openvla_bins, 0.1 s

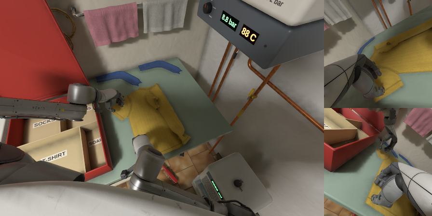R -92 197 667, -1 56 83, -37 -78 51, 32, tips 15 27 134, 25 75 135, 6 75 136, -11 75 131. L -237 -4 789, 1 56 83, -61 66 -44, 32, tips 15 -27 134, 25 -75 135, 6 -75 135, -12 -75 132. Base. Head 14 54. Camera 688, 0 -58 -82

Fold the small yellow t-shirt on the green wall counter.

128 130 130 128 128 128 79 128 128 128 128 128 128 128 128 128 128 128 128 128 132 133 128 128 128 77 128 128 128 128 128 128 128 128 128 128 128 128 128 128 128 128 128
